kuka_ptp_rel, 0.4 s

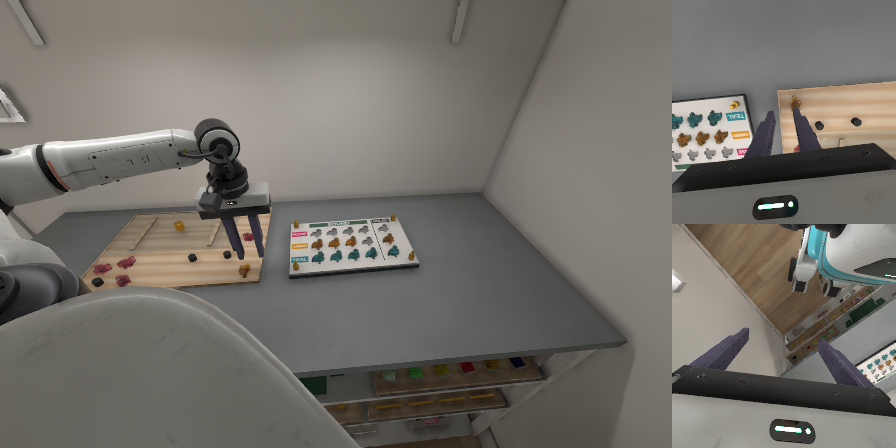R joints -8 136 52 106 -33 103 -131, 292 -232 383, 0 0 -100, 0 100 0, 128. L joints 87 102 -88 118 -90 89 -111, 300 482 68, 1 0 -100, -79 61 0, 33. Torso joints 323. Base. Head 43 39. Camera 132 58 483, 57 53 -63, 68 -73 0

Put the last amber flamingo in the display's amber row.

R: PTP_REL {A1 0.02, A2 -0.17, A3 -0.10, A4 0.41, A5 -0.10, A6 -0.26, A7 0.10}
L: PTP_REL {A1 0.58, A2 3.69, A3 -5.59, A4 0.48, A5 -2.15, A6 -4.18, A7 -11.66}
SET_torso({t1 1.9})
